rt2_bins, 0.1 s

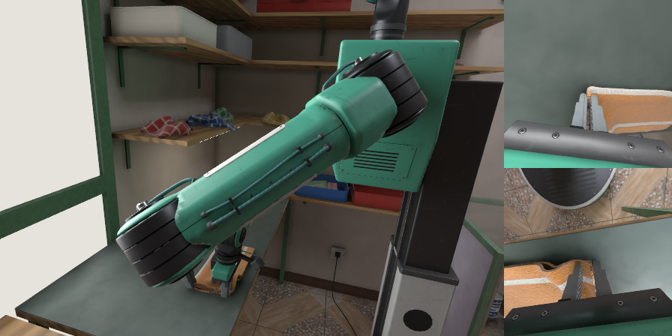R 379 135 816, 5 -13 -99, -3 99 -13, 18. L 485 155 826, -23 -22 -95, 4 -97 22, 5. Base. Camera 127 768 1387, 28 -92 -28, -95 -31 5

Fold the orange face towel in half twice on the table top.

0 128 128 128 136 129 128 220 128 128 128 128 128 128 244 128 128 128
